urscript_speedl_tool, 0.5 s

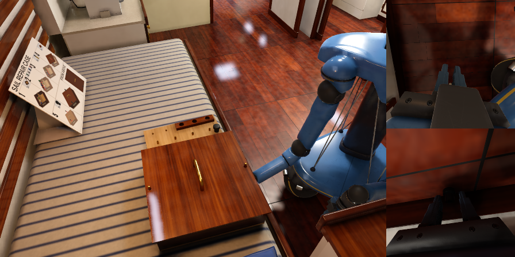R 124 1454 828, -56 82 -13, 23 0 -97, 38. L 547 1220 594, -34 94 0, 0 0 100, 14. Base. Camera 1484, -5 70 71, 100 7 0

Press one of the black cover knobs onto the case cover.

speedl(in_tool([0.000, 0.000, 0.001, 0.00, 0.00, 0.00]), a=5) # right
rq_move(184) # right
speedl(in_tool([0.000, 0.000, 0.000, 0.00, 0.00, 0.00]), a=5) # left
rq_move(216) # left
set_base([0.000, 0.000, 0.000])
